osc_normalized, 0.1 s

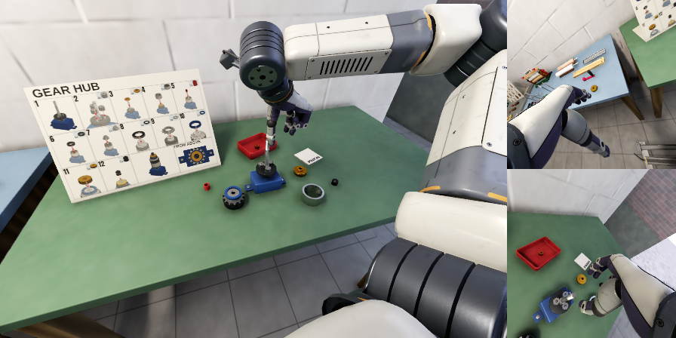R 439 -363 1023, 6 -1 -100, 19 -98 2, 54, tips 15 12 125, 24 81 125, 7 81 125, -10 40 66, -21 39 59. L 376 499 1090, 0 0 -100, -100 0 0, 96, tips 15 12 123, 21 -106 124, 4 -106 125, -13 -107 122, -28 -104 102. Base. Head -36 41. Camera 119 -50 1291, 62 -44 -65, -58 -81 0

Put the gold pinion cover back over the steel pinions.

[-0.001, -0.051, -0.030, -0.007, 0.010, 0.288, -0.12, 0.000, 0.000, 0.000, 0.000, 0.000, 0.000, 0.000, 0.000, 0.000, 0.000, 0.000, 0.000, 0.000, 0.000, 0.000, 0.000, 0.000, 0.000, 0.000, 0.000, 0.000, -1.00, 0.000, 0.000, 0.000, 0.000, 0.000, 0.000, 0.000, 0.000, 0.000, 0.000, 0.000, 0.000, 0.000, 0.000, 0.000, 0.000, 0.000, 0.000, 0.000, 0.000]
